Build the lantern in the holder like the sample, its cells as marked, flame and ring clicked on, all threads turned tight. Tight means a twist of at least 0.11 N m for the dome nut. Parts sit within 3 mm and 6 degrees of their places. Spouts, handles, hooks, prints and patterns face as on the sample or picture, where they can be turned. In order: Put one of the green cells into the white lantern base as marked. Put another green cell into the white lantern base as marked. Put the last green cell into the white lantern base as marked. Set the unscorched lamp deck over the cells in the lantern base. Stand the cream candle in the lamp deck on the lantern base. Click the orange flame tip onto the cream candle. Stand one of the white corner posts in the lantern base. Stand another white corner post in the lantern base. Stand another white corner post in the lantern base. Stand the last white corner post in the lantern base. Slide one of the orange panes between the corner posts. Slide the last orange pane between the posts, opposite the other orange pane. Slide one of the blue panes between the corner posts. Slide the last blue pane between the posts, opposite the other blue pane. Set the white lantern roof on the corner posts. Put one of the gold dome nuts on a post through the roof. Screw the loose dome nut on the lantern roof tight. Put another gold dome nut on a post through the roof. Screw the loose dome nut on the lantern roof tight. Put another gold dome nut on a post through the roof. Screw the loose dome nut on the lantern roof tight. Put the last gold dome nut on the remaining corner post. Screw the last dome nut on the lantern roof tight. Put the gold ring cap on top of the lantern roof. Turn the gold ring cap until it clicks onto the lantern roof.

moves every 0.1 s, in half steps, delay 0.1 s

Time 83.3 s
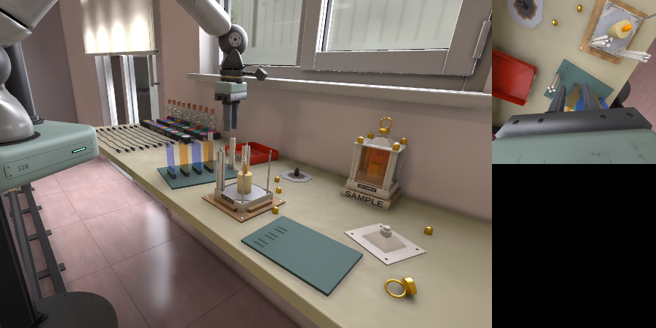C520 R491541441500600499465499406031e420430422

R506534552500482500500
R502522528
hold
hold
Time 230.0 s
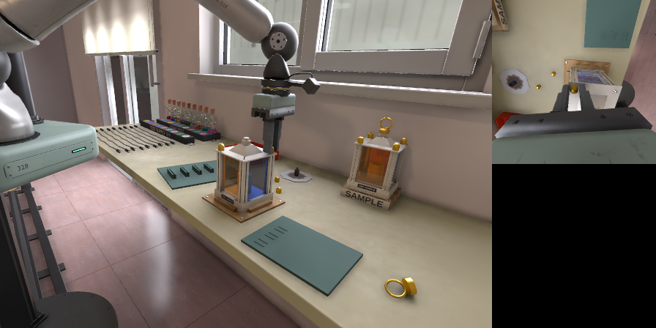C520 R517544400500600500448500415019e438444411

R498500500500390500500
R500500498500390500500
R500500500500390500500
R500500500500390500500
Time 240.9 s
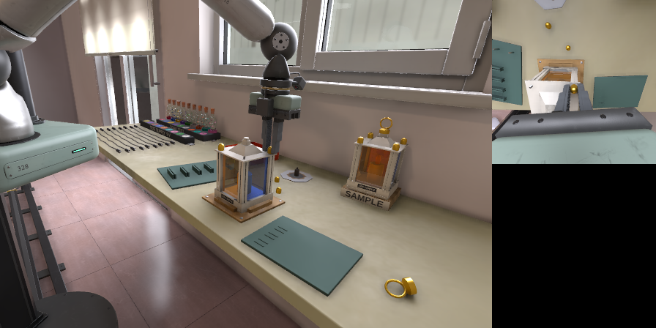C520 R517544400500600500568500427015e438441400

R500500500500610502500
R500500500500610502500
R500500500500612500500
R500502500500612500500e498510539
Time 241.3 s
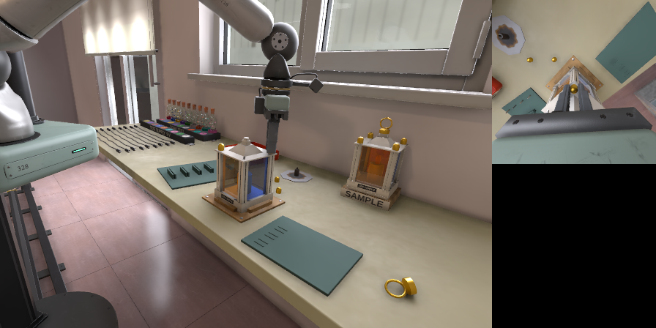C520 R517544400500600500492500400015e438443407

R500502500500610500500
R500502500498610500500
R500502500500610500500
R500502500500610500500
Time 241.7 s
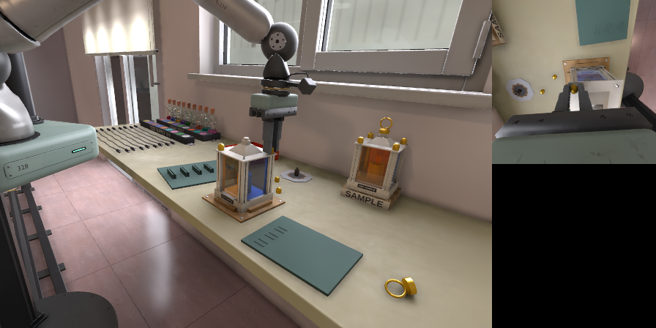C520 R517544400500600500421500439015e438445415

R500502500500610500500
R500502502500612500500
R500500500500612500500e499522535
R500500500500610500500
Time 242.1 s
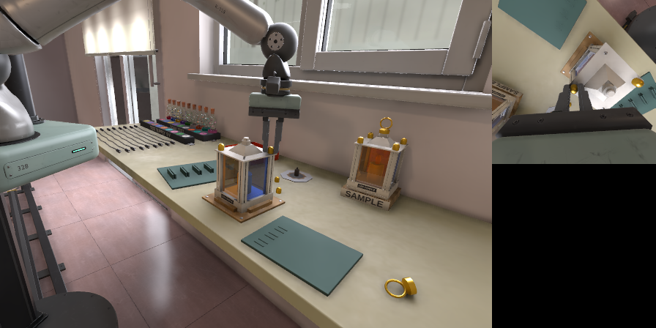C520 R517544400500600500404500529014e437449423

R500502500500610500500
R500502500500610500500
R500502500500602500500
R500502500500564500500
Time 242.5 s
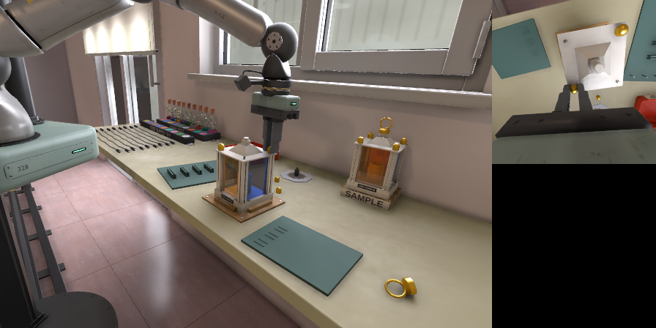C520 R517544400500600500448500585015e438453427

hold
hold
hold
R500500500500502500510
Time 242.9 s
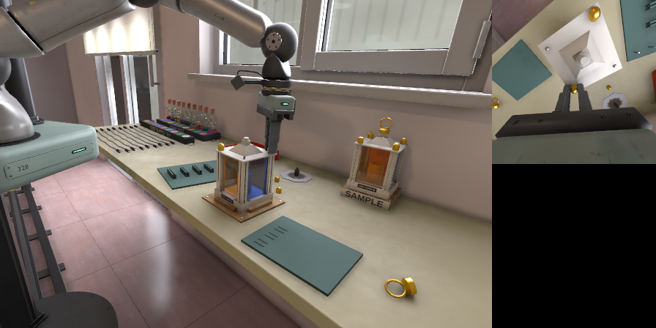C520 R517544400500600500473500596014e438454429

R500500500500502500506
hold
hold
hold
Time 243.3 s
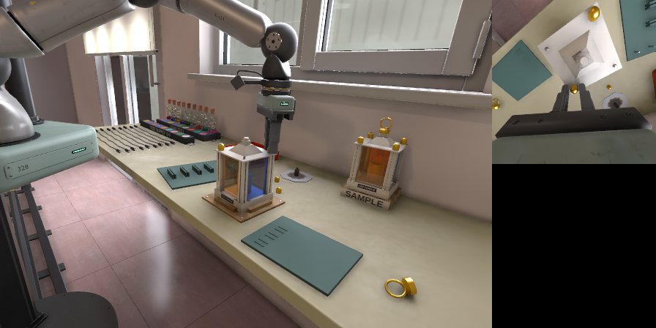C520 R517544400500600500474500597020e437454429

hold
R500476500
R500454502500494500510
R502460514500474500500
R508482525500452500500e496494503
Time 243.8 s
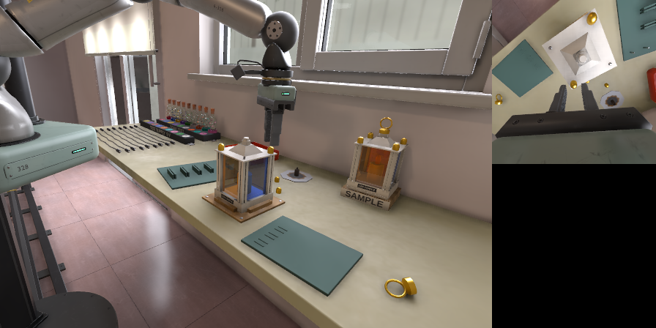C520 R517538400500600500470500595030e436452428

R511504535498434500500
R512520541500424500500
R512526541500420500500
R512526541500418500500
